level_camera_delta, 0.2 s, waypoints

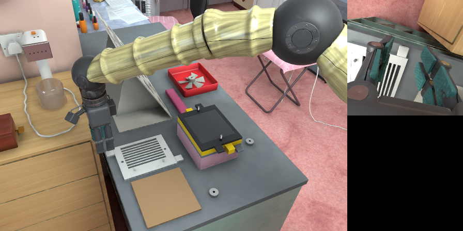R -197 636 622, 0 100 0, -41 0 91, 47. Base. Camera 705, 1 65 76, 100 -2 0

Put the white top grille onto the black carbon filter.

R500515500500500500493 B500500500
